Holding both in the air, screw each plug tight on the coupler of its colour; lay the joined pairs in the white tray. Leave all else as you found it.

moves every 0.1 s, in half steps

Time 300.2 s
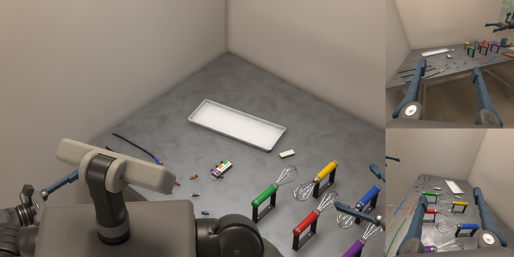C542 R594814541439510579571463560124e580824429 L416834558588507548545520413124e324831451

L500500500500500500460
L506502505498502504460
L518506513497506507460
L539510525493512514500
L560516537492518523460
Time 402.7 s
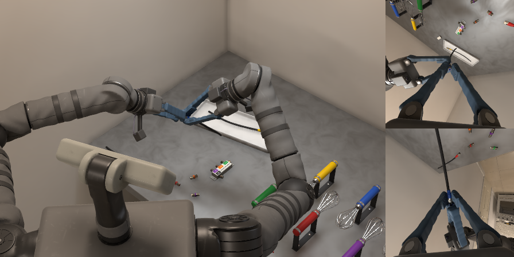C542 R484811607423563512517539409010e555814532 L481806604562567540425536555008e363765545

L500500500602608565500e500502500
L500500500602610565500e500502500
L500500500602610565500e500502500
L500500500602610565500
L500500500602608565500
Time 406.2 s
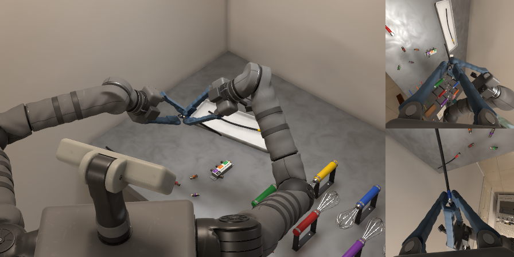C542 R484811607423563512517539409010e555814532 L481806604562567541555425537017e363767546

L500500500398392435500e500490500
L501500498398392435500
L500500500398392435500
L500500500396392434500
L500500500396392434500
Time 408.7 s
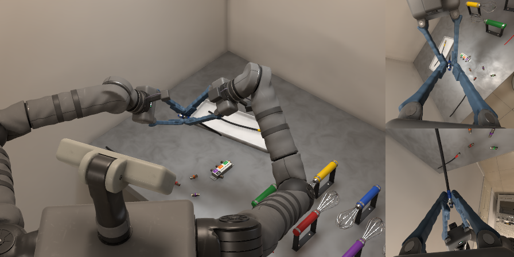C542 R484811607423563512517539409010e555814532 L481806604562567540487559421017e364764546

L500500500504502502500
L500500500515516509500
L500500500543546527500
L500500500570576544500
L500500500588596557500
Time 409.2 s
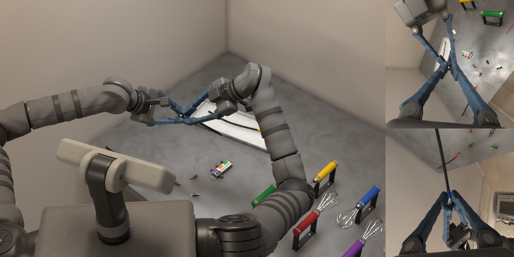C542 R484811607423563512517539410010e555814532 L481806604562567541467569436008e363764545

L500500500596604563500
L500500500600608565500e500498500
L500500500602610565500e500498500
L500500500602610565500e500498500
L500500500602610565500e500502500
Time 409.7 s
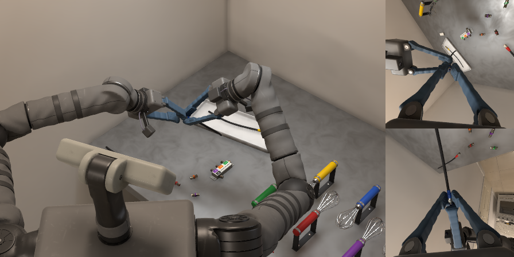C542 R484811607423563512517539409010e555814532 L481806604562567540422557525008e363765546

L500500500602608565500e500502500
L500500500602608565500
L500500500602610565500
L500500500602610565500
L500500500602610565500
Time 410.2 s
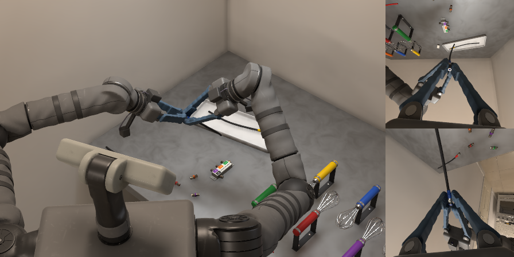C542 R484811607423563512517539409010e555814532 L481806604562567540458485590008e363765546

L500500500602610565500
L500500500602610565500
L500500500602608565500e500498500
L500500500603608564500e500498500
L500500500603610564500
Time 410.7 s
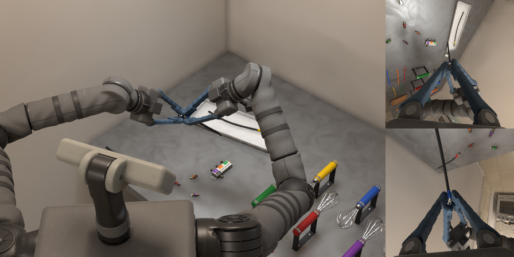C542 R484811607423563512517539409010e555814532 L481806605562567541539429558008e363766546

L500500500602610565500
L500500500602610565500
L501500498602608565500
L500500500602610565500
L500500500602610565500
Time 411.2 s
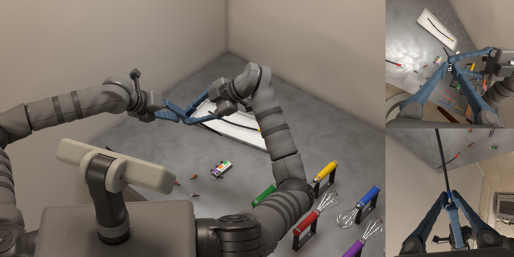C542 R484811607423563512517539409010e555814532 L481806605562567541578449465008e364767546

L500500500602610565500e500500500
L500500500602610565500e500498500
L500500500592598558500e498498499
L500500500563568540500
hold
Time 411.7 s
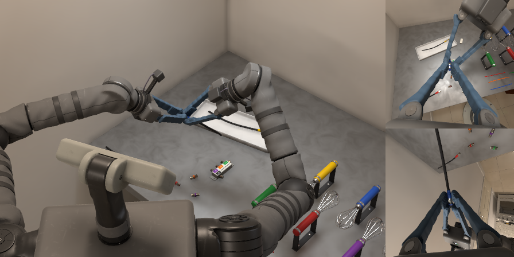C542 R484811607423563512517539409010e555814532 L481806605562567540539518410008e364767546

L500500500514514509500
hold
hold
hold
L500500500496498498510
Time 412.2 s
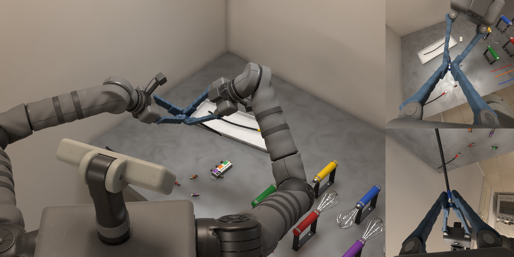C542 R484811607423563512517539409010e555814532 L481806605562567541533525409008e364767546

L500500500490490493509
L500500500466464478500
L500500500441436461500
L500500500418412448500
L500500500408402442500
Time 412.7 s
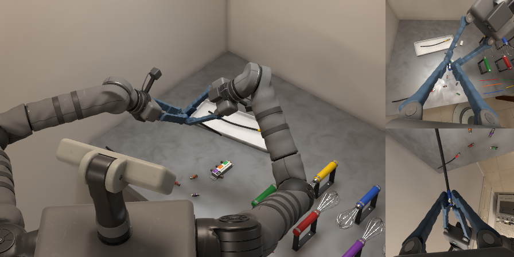C542 R484811607423563512517539409010e555814532 L481806605562567541558496418017e364767546

L500500500403396439500
L500500500404396437500
L500500500402394436500e498494499
L500500500402396436500e498492499
L500500500401396438500
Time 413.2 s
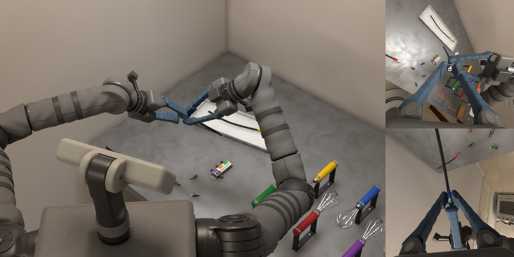C542 R484811607423563512517539409010e555814532 L481806605562567541575434494017e363766546

L500500500401396438500
L500500500401394438500
L500500500401394438500
L500500500401394438500
L500500500404396437500
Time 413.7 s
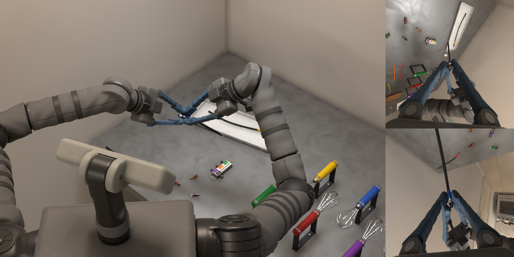C542 R484811607423563512517539409010e555814532 L481806605562567541518438576017e364766546

L500500500404396437500
L500500500402396436500
L500500500401394438500
L500500500401394438500
L501500498401394438500
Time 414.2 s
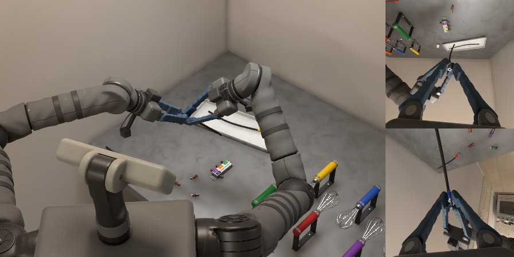C542 R484811607423563512517539409010e555814532 L481806605562567541443503582017e364766546

L500500500402396436500e500492500
L500500500402396436500
L500500500407400439500
L500500500430426456500
L500500500459456474500
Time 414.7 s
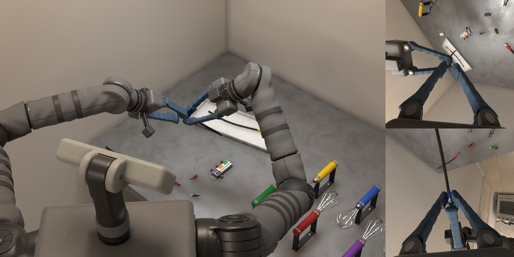C542 R484811607423563512517539409010e555814532 L481806605562567541424564511017e364764546

L500500500
hold
hold
hold
hold
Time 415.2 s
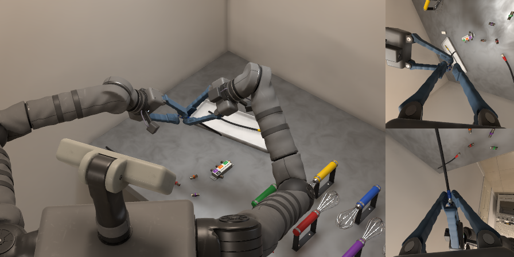C542 R484811607423563512517539409010e555814532 L481806605562567541427568500017e364764546

L500500500502502501483
L500500500508510506500
L500500500534536522500
L500500500561564540500
L500500500582588552500
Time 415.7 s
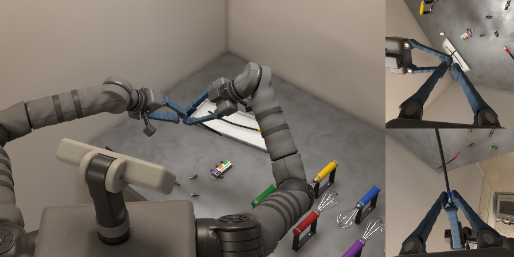C542 R484811607423563512517539409010e555814532 L481806605562567541422560519008e364764546

L500500500592598558500
L500500500596604563500
L500500500598604564500
L500500500598606564500
L500500500598604564500
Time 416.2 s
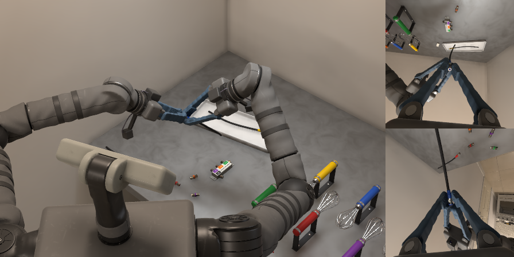C542 R484811607423563512517539409010e555814532 L481806605562567541449495586008e364766546

L500500500598604564500e500498500
L500500500599604562500e500496500
L500500500598606564500
L500500500598606564500
L500500500598606564500
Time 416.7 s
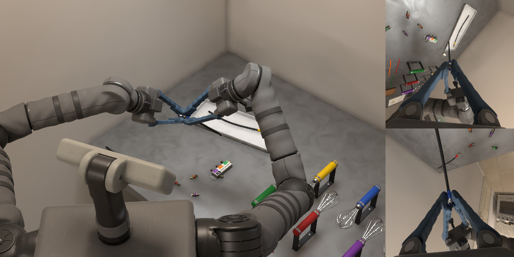C542 R484811607423563512517539409010e555814532 L481806605562567541526434570008e364766546

L500500500599604562500
L500500500597604561500
L500500500599604562500
L500500500598604564500
L500500500598606564500
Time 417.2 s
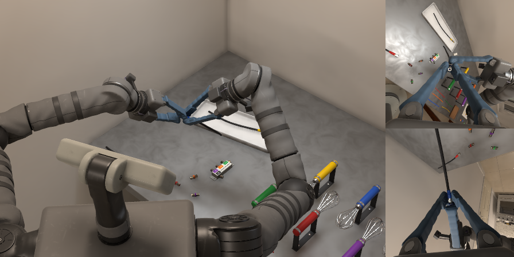C542 R484811607423563512517539410010e555814532 L481806605562567541577438485008e363767546

R500500500500500500500 L500500500598606564500
L500500500598606564500
L500502500599606562500
L500502500594600559500e500498500
L500500500570574544500
